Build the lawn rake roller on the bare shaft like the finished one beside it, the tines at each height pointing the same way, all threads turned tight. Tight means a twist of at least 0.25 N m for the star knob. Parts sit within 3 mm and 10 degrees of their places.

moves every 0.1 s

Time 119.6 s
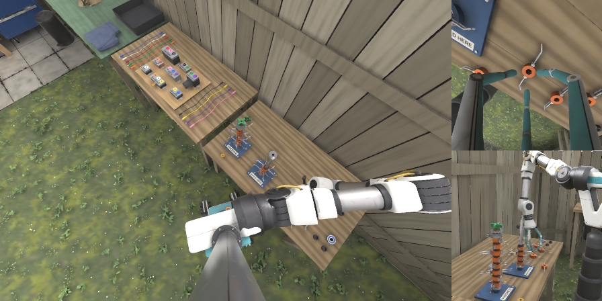C569 R598774277478597489571508431052t500468700i528516700m472516699e637619265

hold
hold
hold
hold
R497500501
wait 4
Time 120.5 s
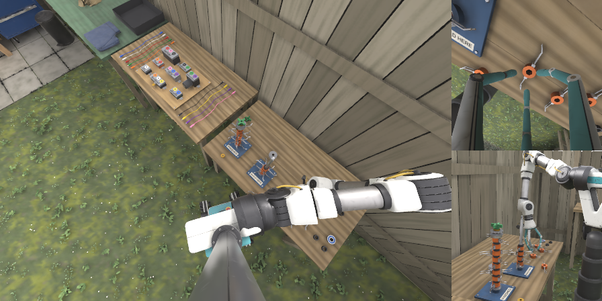C569 R598774277479597489571508431052t500468700i528516700m472516699e637619265

R498510500
R498521500
R498530500
R498531500t500503500i498499500m502499500
R498523500t500509500i493496500m507496500
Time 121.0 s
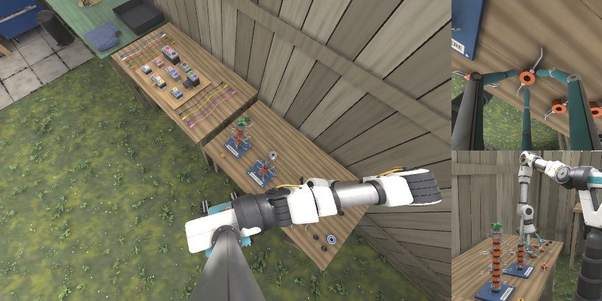C569 R598782277478597489571508431051t500468700i528516700m472516699e638626270

Rt500502500i498499500m501499500
R497505499t500506498i492496498m507496498
Rt500503500i498499500m501499500
Ri497498500m503498500
Rt500499501i500500501m500500501
Rt500503499i495497499m506497499
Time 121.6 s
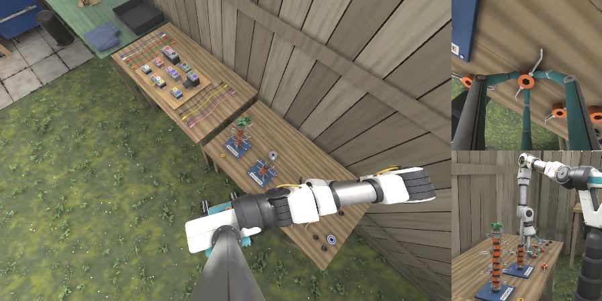C569 R598785277479597489572508431037t500475700i521512699m477513699e639630272

Rt500508497i490494497m511494497
R498498500t500510497i488493496m513493496e502502492
R497488500e500493487
R497475501e497482482
R494458503m511492496
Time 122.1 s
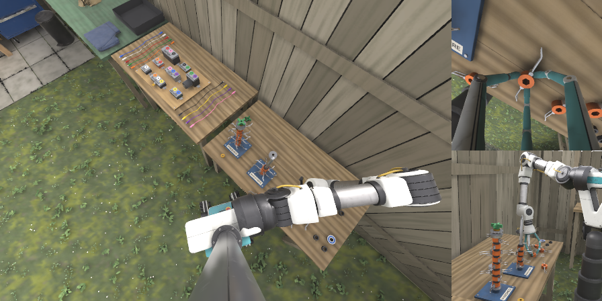C569 R598781277479597489572508431034t500477699i519511699m479513699e638627270

R492444506
R489436509
R487433512
R485432515
R484432517
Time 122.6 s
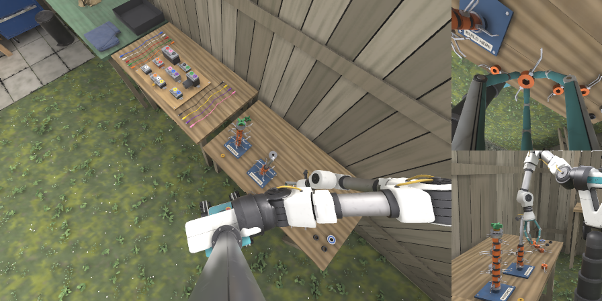C569 R594756282479597489571508431034t500477699i519511699m479512699e632607258

R483433518
R482434519500502501500
R481435521500506501500
R480436522500511501500e473473464
R478437524500516500500e479485459
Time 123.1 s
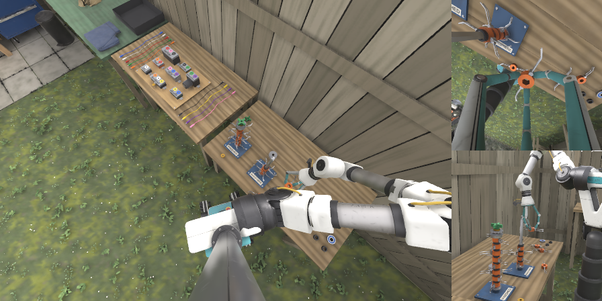C569 R587730290478597491566508426034t500477699i519511699m479512699e620590245

R477438526500519500500e488499455
R475440528500521500500e498513457
R474443530500522501500e506521466
R472446533500522501500e514527480
R469450536500522501500e522530497
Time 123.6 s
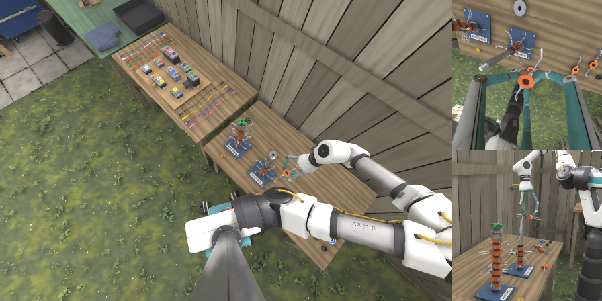C569 R577708303476597498543508410034t500477699i519511699m479512699e618593230

R465457540500521500500e530533518
R463466543500519500500e534534537
R465478541500514500500e529526547
R471489535
R480496523500504501500
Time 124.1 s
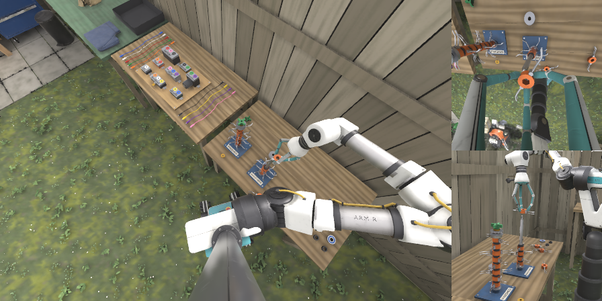C569 R565697318477597502524508403034t500477699i519511699m479512699e628602243

hold
R494499504
hold
hold
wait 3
R500499499
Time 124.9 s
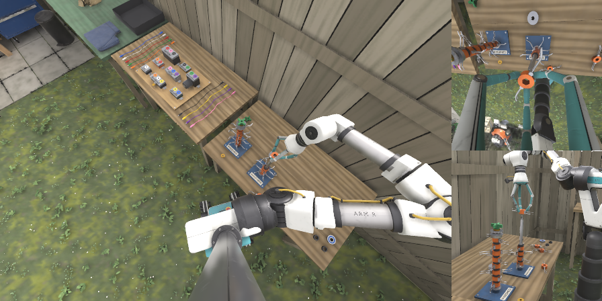C569 R563697320476597502523508403034t500477699i519511699m479512699e629603248

R500499498
hold
hold
hold
hold
R500507500t500507498i488494496
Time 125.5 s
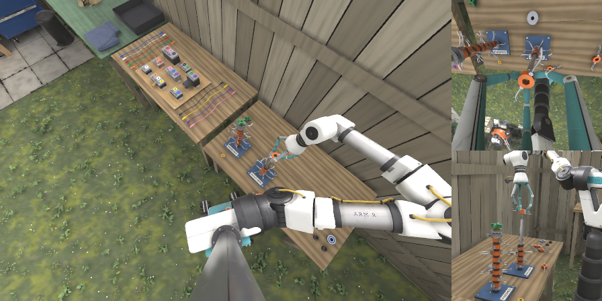C569 R563697320476597502523508403034t500477699i519511699m479512699e629603247

R500516500500501500500
R500526499
R499532500
R499536499
R499540499
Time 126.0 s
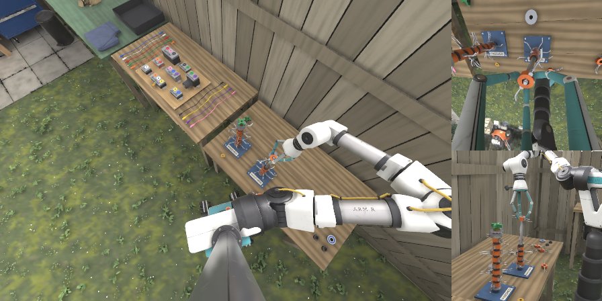C569 R564709320476597502522508403034t500477699i519511698m479512699e631605251

R499550499501500502500
R500559499501500504500
R500566499501500505500
R500567499501500506500
R500559499
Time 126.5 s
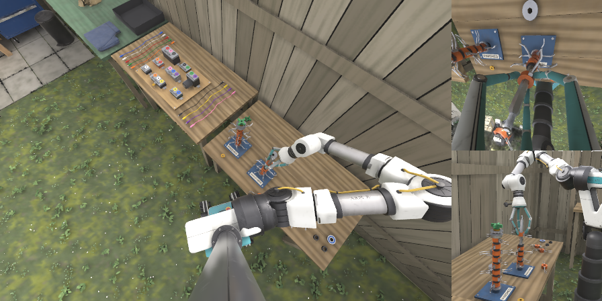C569 R564733320470595503521510403034t500477699i519511698m479512699e635614261

R499546499t500506499i492495498m509495498
R499529499t500502499i497498499m503498499
R498515499t500499500i501500500m500501500
Rt500499500i501501500m499500500
Rt500498500i502501500m499501500
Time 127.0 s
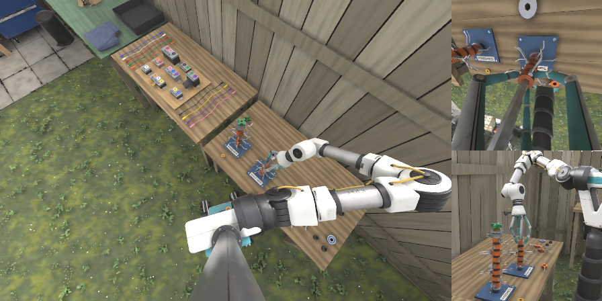C569 R564742320469595503521510403037t500475699i520512698m477513699e637620267

Rt500498500i502501500m498501500
Rt500494500i505503501m495503500
R499499499i506503501m496502500
Ri505503501m497502500
Rt500498500
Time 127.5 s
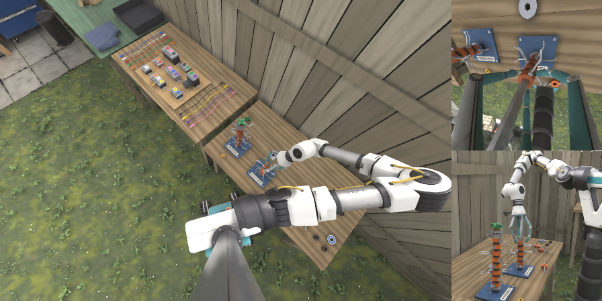C569 R564743319469595503521511403050t500468699i527516699m472516699e637620267

hold
Ri501500500
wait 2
R504490498
R511482496t500501500i498499500m502499500
R528477491t500504500i497498500m503498500
R544479485t500499500i500500501m500500501
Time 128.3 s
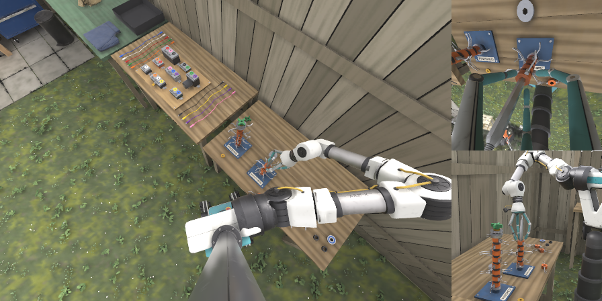C569 R567739319469595503521510403048t500469699i526515699m474515699e636616262

R556487479t500504500i495497499m505497499
R561496473500500499500t500501500i499500500m501499500e491488444
R561505469500500497500t500503500i496498499m504498499e492494449
R561510467500500496500t500506499i491495498m509495498
R560513466500499495500t500500501i501501501m499501501
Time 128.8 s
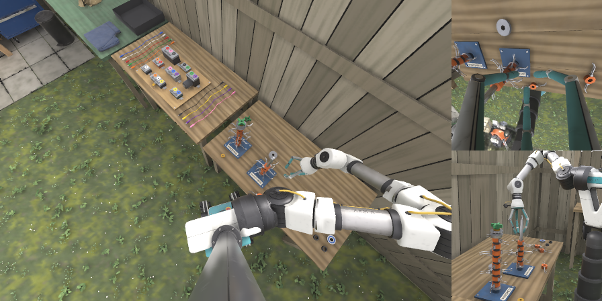C569 R593738308471596504521510403033t500475698i519511698m481511698e632609242

R560514465499499494500m497502501
R559515465499499494500
R558516465499499494500t500499500i502501500
R558517464499499494500
R558518464499499493500
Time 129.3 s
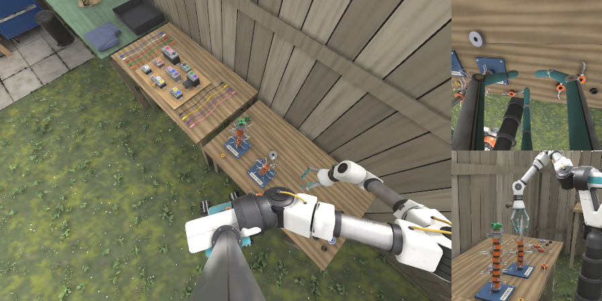C569 R618745294478598503523508403044t500472700i524514700m476514699e629610230

R558518464499499493500
R557519465499498493500
R557519465499498493500e502518483
R557520465499499493500
R557521465499499493500
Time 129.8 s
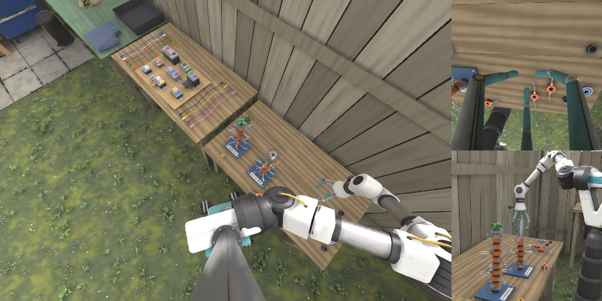C569 R641753281487599502526505403044t500472700i524514700m476514699e628614223

R556522464499499493500
R556522465499499493500
R555523465499499494500
R555524465499499494500
R555525466500499494500
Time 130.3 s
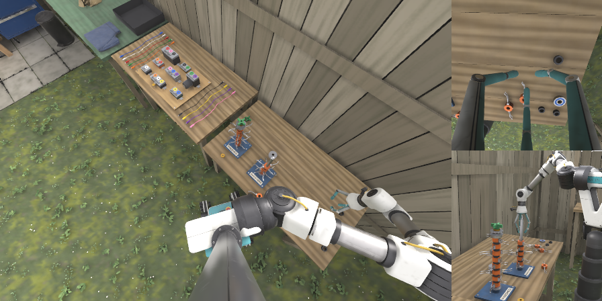C569 R664763267494600501527502404044t500472700i524514700m476514699e629623218

R554527466500499494500
R551528467500499494500
R543528473
R532525480
R519517489
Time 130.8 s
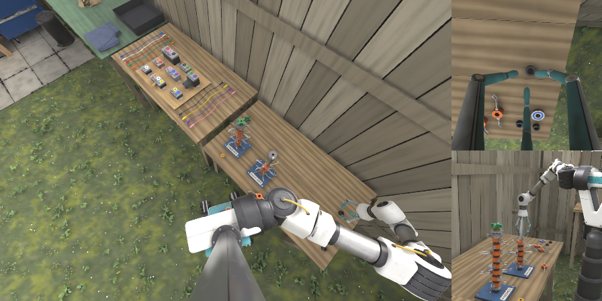C569 R682774256499600501528501404044t500472700i524514700m476514699e631637215

R508509495
R502503498499500499500
hold
hold
hold
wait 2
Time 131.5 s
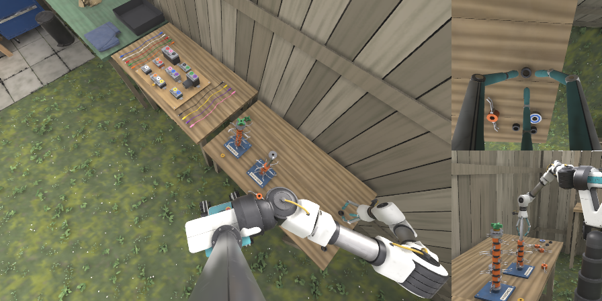C569 R684776254500600500528500404044t500472700i524514700m476514699e631640215

R498498502
hold
hold
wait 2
R499508501
R499519502
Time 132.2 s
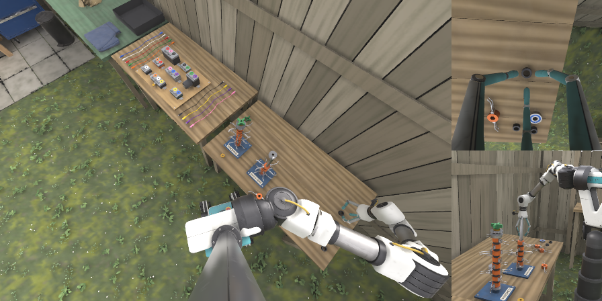C569 R684776255500600500528500404044t500472700i524514700m476514699e631640216

R499528502e506531507
R500529502e506532508
R499521501e504525506
Re503516505
R498503501
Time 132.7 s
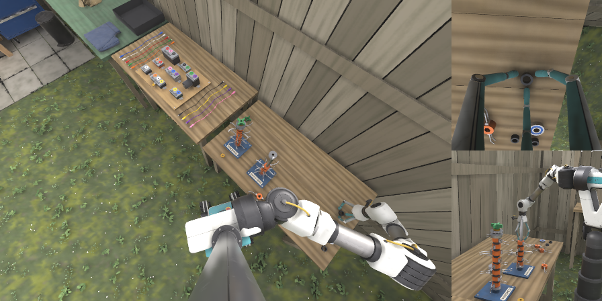C569 R684785255500600500528500404044t500472700i524514700m476514699e633648217

Rt500503500i498498500m502499500
Rt500509500i493496500m507496500
R498500500t500502500i498499500m502499500
Rt500506498i492496498m508495498
Rt500504500i497498500m503498500
